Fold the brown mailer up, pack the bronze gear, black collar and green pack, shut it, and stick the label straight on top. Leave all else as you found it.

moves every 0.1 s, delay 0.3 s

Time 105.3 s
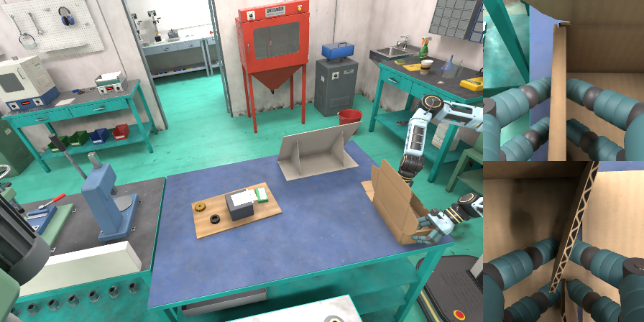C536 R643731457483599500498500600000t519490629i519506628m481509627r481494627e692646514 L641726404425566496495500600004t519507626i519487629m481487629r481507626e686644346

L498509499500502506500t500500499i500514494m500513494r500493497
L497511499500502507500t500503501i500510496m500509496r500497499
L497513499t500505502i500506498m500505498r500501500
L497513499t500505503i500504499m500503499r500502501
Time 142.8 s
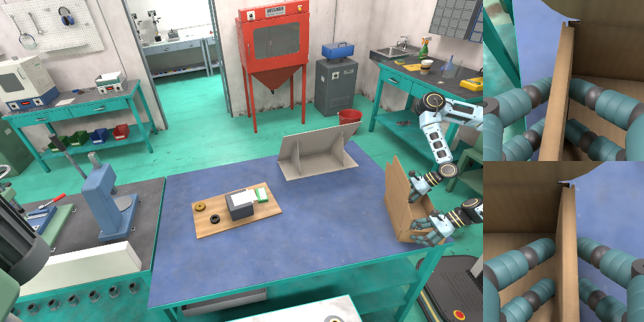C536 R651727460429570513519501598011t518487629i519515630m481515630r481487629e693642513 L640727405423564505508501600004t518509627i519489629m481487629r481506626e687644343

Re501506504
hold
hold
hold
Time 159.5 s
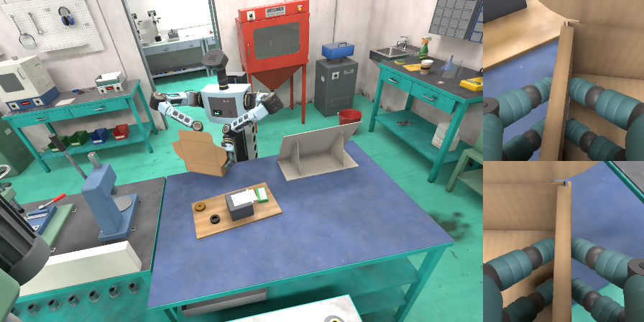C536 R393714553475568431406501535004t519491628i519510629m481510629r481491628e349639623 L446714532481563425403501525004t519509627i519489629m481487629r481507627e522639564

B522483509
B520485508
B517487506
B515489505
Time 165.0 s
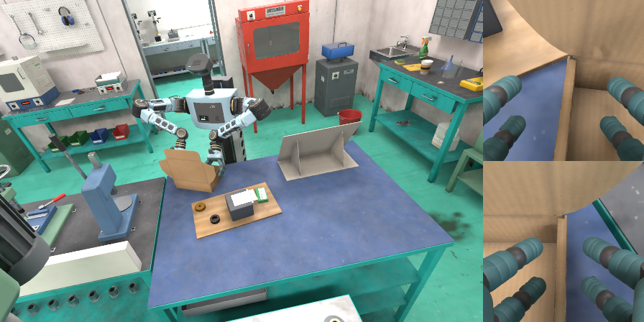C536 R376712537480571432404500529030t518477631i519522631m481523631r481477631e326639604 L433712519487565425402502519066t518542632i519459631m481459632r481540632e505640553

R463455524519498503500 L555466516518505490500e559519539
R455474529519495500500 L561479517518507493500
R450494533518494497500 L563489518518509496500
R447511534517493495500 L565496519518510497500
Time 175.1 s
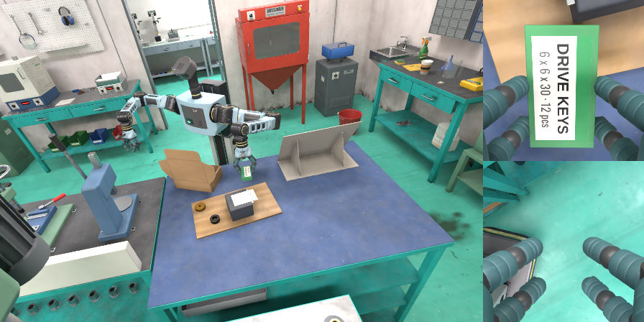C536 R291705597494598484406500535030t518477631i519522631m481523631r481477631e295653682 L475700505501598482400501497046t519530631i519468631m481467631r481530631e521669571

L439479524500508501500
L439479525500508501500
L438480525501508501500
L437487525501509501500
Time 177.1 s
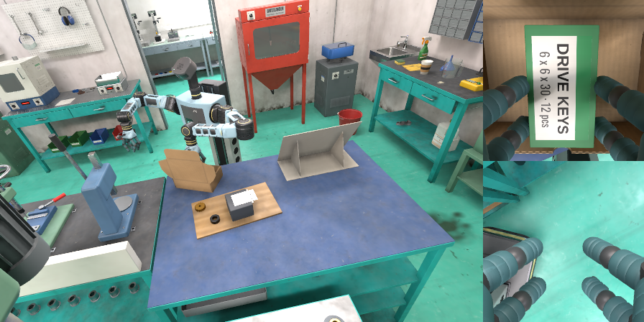C536 R291705597494598484406500535030t518477631i519522631m481523631r481477631e296654683 L406707534495599484405500532046t519530631i519468631m481468631r481530631e483653526

L500531501i501529491m501517496r501483496
L501538501i501529491m501517496r501483496
L501540501i501529491m501517496r501483496
L501540501i501529491m501517496r501483496
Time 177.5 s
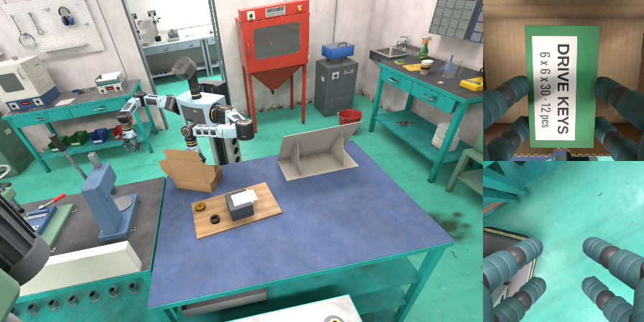C536 R291705597494598484406500535030t518477631i519522631m481523631r481477631e296654683 L406710534494599484405500532046t518530631i519468631m481467631r481530631e483654526

L501535501i501529491m501517496r501483496
L501526501i501529491m501517496r501483496
L502517501t500491498i501515497m501509498r501492498
Lt500499500i500500501m500500501r500501500e498499499
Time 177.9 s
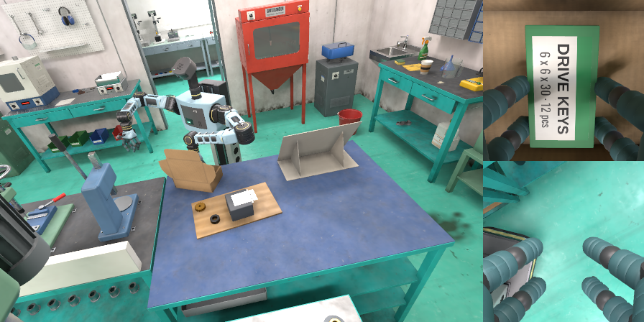C536 R291705597494598484406500535030t518477631i519522631m481523631r481477631e296654683 L405723534495599484405500532046t518530631i519468631m481467631r481530631e482659525

L501503501t500502500i500498500m500498500r500502500
Lt500504500i500496500m500496500r500504500
Lt500506500i500495500m500495500r500505500
Lt500506500m500494500r500506500
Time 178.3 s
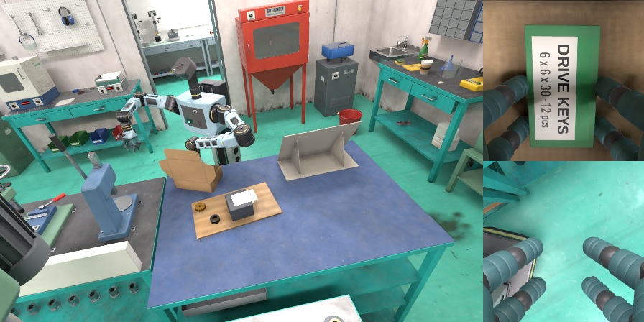C536 R291705597494598484406500535030t518477631i519522631m481523631r481477631e296654683 L406730534494598483405500532047t518531631i519467631m481467631r481531631e482661525

Lt500503500i500499500m500494500
Lm500494500r500505500
Lm500495500
Lr500503501
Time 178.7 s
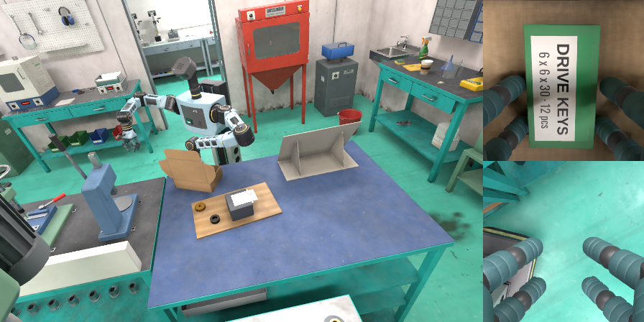C536 R291705597494598484406500535030t518477631i519522631m481523631r481477631e296654683 L405730534495599484405500532058t518536631i519462631m481464631r481535631e481661525

hold
hold
L501495501m500501501
L501489501m500504500
L501474500r500500501
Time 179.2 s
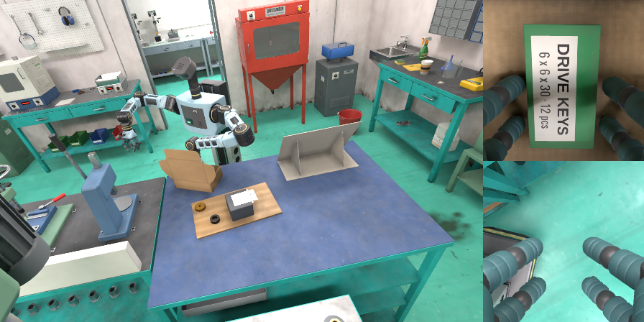C536 R291705597494598484406500535030t518477631i519522631m481523631r481477631e296654683 L405730534494599484405500532059t518537631i519463631m481459631r481538631e481661525

L502461500500499500500t500502500i500498500m500501500r500500499
L506448499500498500500
L514444497500496500500r500500499
L531456492500490499500
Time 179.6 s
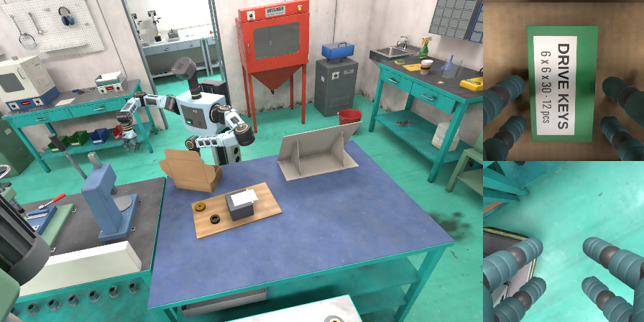C536 R291705597494598484406500535030t518477631i519522631m481523631r481477631e296654683 L405727534494598484405500532058t518537631i519463631m481461631r481540632e482660525

L549473487500485499500
L562487483500480499500
L568492482500479499500
L569494482501478499500
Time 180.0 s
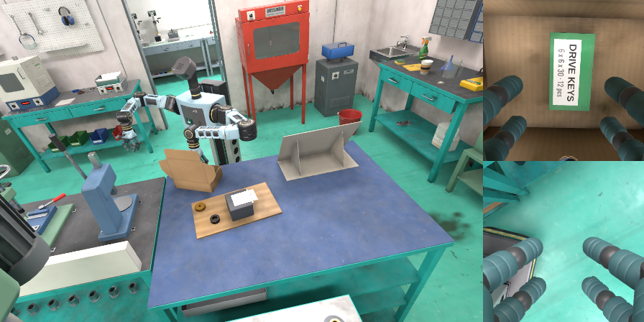C536 R291705597494598484406500535030t518477631i519522631m481523631r481477631e296654683 L409710533494598483404499528062t518539631i519461631m481461631r481539631e488655528

L568494482500478499500
L568495482500478499500e535518556
L568495481500478499500e528518553
L564495474500477499500e519514541
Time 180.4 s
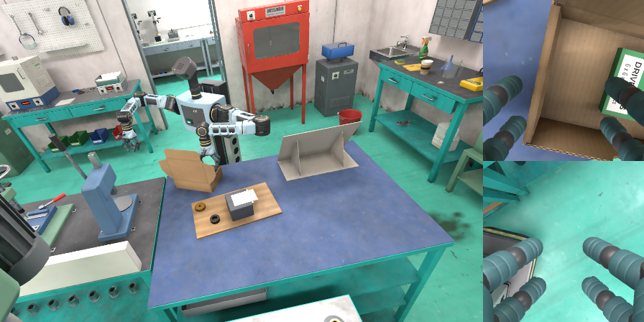C536 R291705597494598484406500535030t518477631i519522631m481523631r481477631e296654683 L430706526498598483400499505062t518539631i519461631m481461631r481539631e507659543

L558495465501477499500e509507523
L542496452503479500500e498498496
L525498441505482501500e489493474
L509499434505486502500
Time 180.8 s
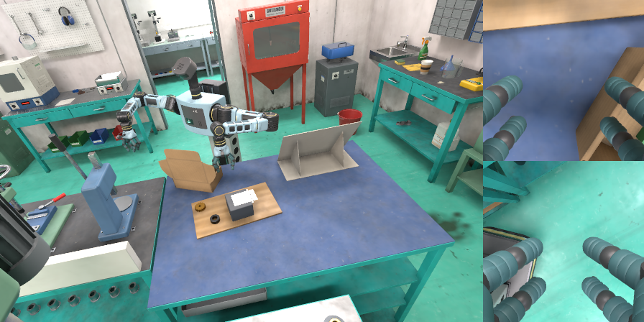C536 R291705597494598484406500535030t518477631i519522631m481523631r481477631e296654683 L452705518502599483402499480062t518539631i519461631m481461631r481539631e518665561

L498499431505487502500
L489500432505488502500
L480500436505488502500
L466502445505490504500
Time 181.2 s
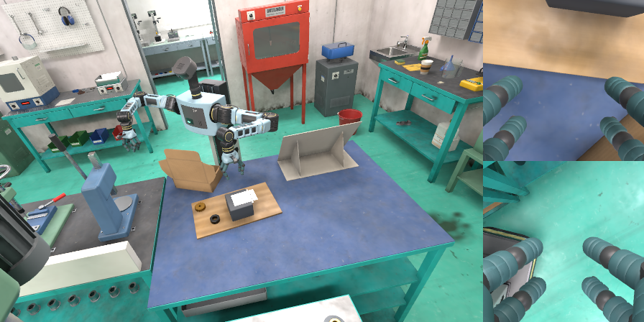C536 R291705597494598484406500535030t518477631i519522631m481523631r481477631e295653683 L462704500504599490409499460062t518539631i519461631m481461631r481539631e516664556

L453503457506492505500
L441505472507495506500
L434505485507497506500
L431505492507497506500
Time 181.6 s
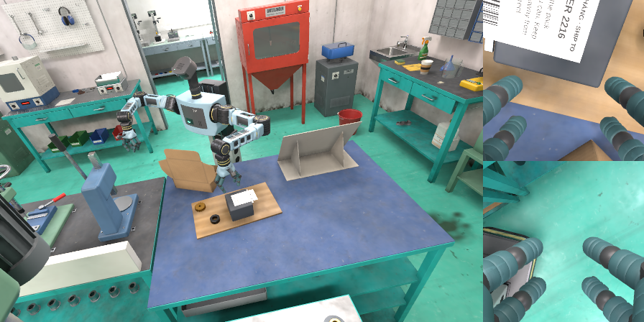C536 R291705597494598484406500535030t518477631i519522631m481523631r481477631e296653683 L455704479502600498415501448062t518539631i519461631m481461631r481539631e502658539

L432505496506497506500
L441505497506498506500
L454505498504498505500
L472503499
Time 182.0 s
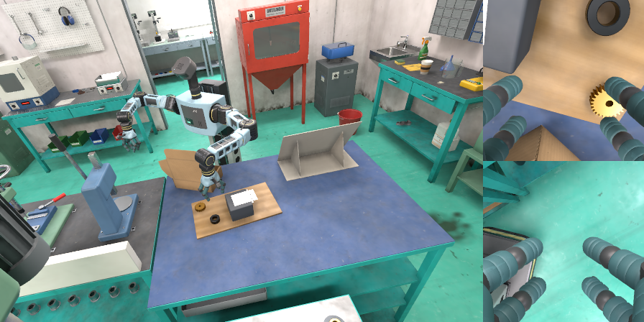C536 R291705597494598484406500535030t518477631i519522631m481523631r481477631e296654683 L435706472496600508417501444062t518539631i519461631m481461631r481539631e485656527

hold
L496500502500500501500
hold
L501500501
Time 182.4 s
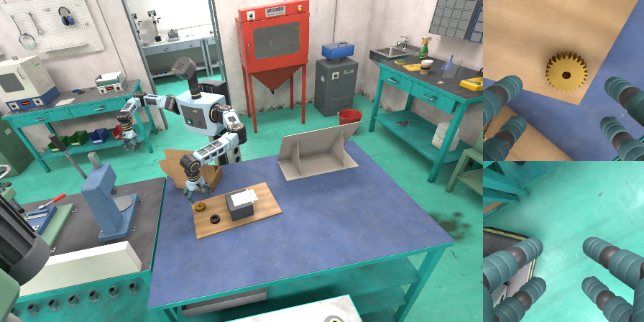C536 R291705597494598484406500535030t518477631i519522631m481523631r481477631e296654683 L417707472491599514419501442062t518539631i519461631m481461631r481539631e473656522

hold
hold
L500518505
L498537508
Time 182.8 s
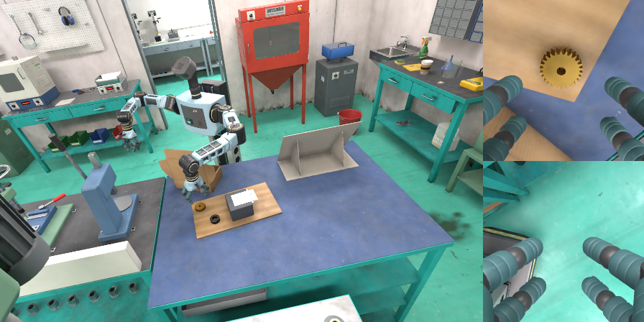C536 R291705597494598484406500535030t518477631i519522631m481523631r481477631e296654683 L416707472490598514419500442062t518539631i519461631m481461631r481539631e472656522

L497553510e503515500
L496554510e501513500
L497542508e499511500
L498526506
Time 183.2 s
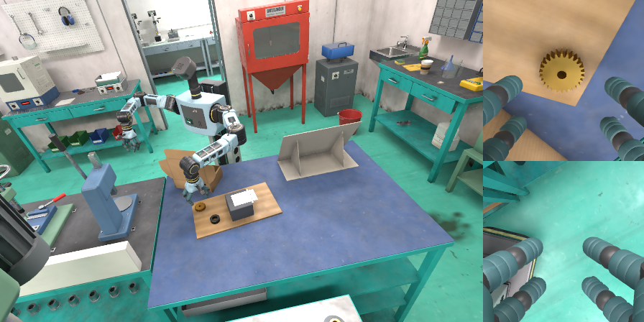C536 R291705597494598484406500535030t518477631i519522631m481523631r481477631e296654683 L416712473490598514419500442062t518539631i519461631m481461631r481539631e473658522

L499512503
hold
hold
Lt500495500i500505500m500505500r500495500
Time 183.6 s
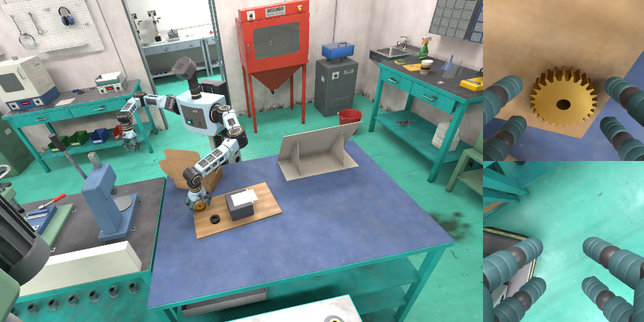C536 R291705597494598484406500535030t518477631i519522631m481523631r481477631e296654683 L415728475490598514419500442062t518539631i519461631m481461631r481539631e473662522

hold
Lm500505500r500495500
Lt500495500m500505500r500495500
Lt500495500m500505500r500495500
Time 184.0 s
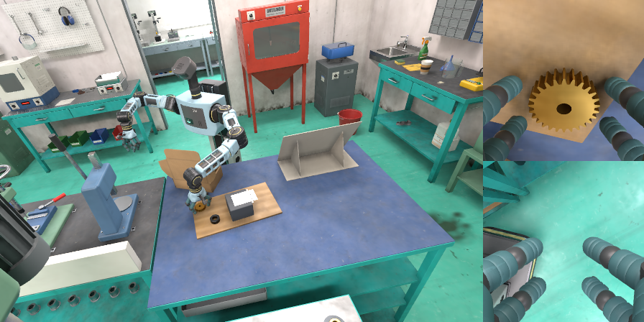C536 R291705597494598484406500535030t518477631i519522631m481523631r481477631e296654683 L415728475490599514419500442061t518538631i519461631m481462631r481538631e473662522

Lt500495500m500505500r500495500
Lt500495500i500500499m500505500r500495500
Lt500495500m500505500r500495500
Lt500495500m500505500r500495500
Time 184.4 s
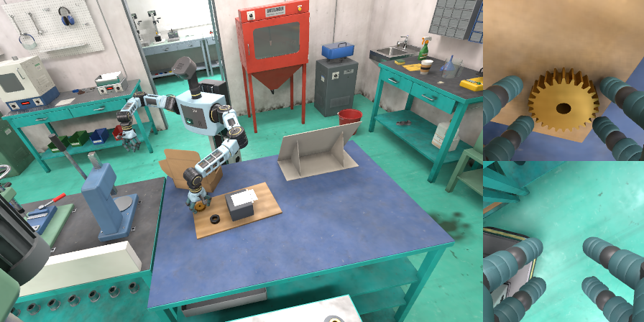C536 R291705597494598484406500535030t518477631i519522631m481523631r481477631e296654683 L415728475490599514419500442058t518535631i519461631m481468631r481532631e473662522

Lt501500500i500499500m500501500r500495500
Lt501500500i500500501r500496500
Lt500499500i500502501m500502500r500499500
Lt500492499i500512499m500512497r500490498
Lt500486497i500522497m500521494r500481494
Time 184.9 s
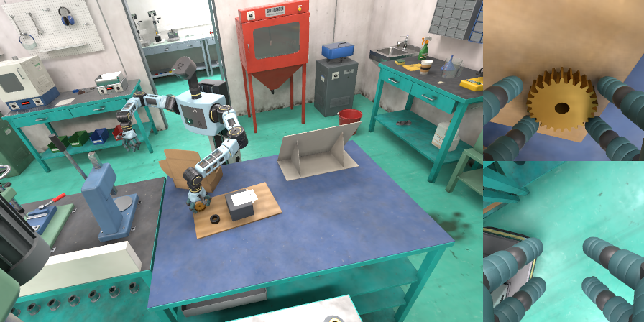C536 R291705597494598484406500535030t518477631i519522631m481523631r481477631e296654683 L414728475489599514419499442057t519534631i519461631m481471631r481526631e473662522

Lt500482496i500528494m500526491r500475491
Li500521495m500521492r500480492
Lr500483493
Lm500519493
hold
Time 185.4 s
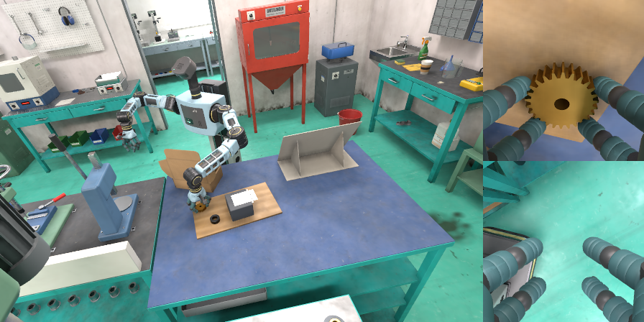C536 R291705597494598484406500535030t518477631i519522631m481523631r481477631e296654683 L415729475490599514419500442044t519528630i519469630m481478630r481520630e473662522

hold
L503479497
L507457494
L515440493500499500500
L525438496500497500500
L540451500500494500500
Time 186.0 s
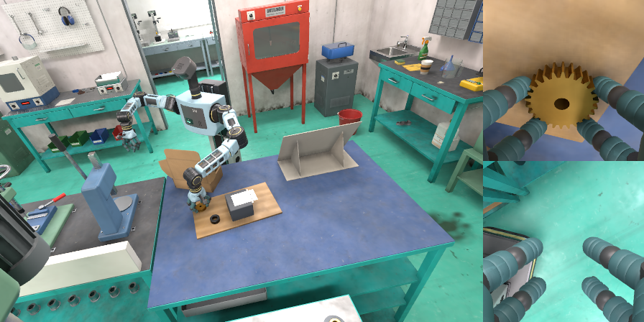C536 R291705597494598484406500535030t518477631i519522631m481523631r481477631e296654683 L415728475490599514419500442043t519528630i519469630m481479630r481519629e473662522

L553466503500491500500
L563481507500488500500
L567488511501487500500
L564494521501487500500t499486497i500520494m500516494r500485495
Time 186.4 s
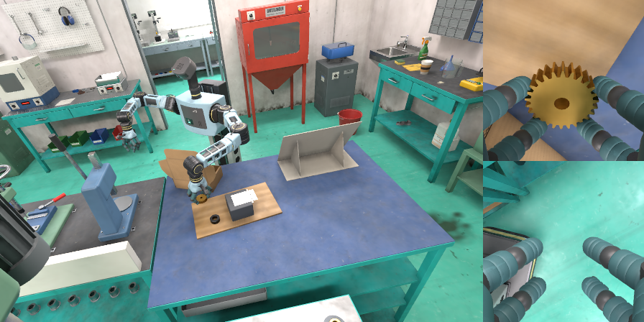C536 R291705597494598484406500535030t518477631i519522631m481523631r481477631e296654683 L422709473489599513421500439043t519528630i519469630m481479630r481519629e478656524

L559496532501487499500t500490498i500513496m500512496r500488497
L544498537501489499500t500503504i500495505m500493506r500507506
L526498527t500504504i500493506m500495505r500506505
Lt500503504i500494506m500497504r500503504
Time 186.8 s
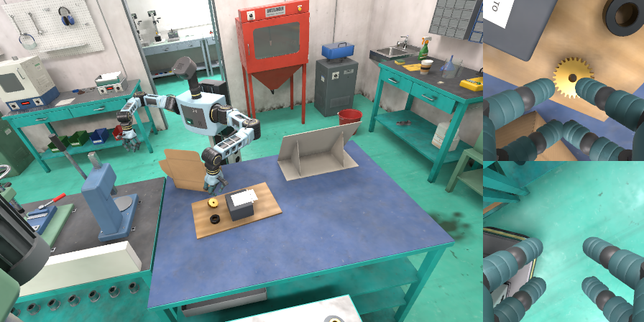C536 R291705597494598484406500535030t518477631i519522631m481523631r481477631e296654683 L442704475487598512430499429011t519515627i519488626m481494625r481506625e493657531

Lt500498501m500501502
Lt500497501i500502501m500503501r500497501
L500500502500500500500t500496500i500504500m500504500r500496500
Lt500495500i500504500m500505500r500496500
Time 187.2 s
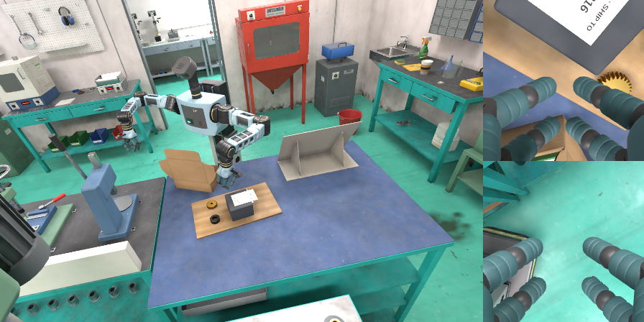C536 R291705597494598484406500535030t518477631i519522631m481523631r481477631e296653683 L454703484486599510437499422012t519515630i519486630m481489630r481510630e504659541

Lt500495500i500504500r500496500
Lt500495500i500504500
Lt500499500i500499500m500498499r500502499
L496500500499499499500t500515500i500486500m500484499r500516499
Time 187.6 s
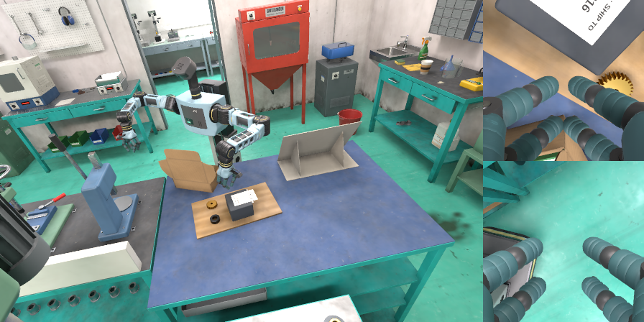C536 R291705597494598484406500535030t518477631i519522631m481523631r481477631e296653683 L454704484487598511437500422005t519510631i519489631m481493631r481507631e505659541

L491501499499498498500t500523500i500474500m500473499r500527499
L486502497498497498500t500527500i500472500m500471500r500529500
L483502496498497497500t500520500
L483502496498497497500
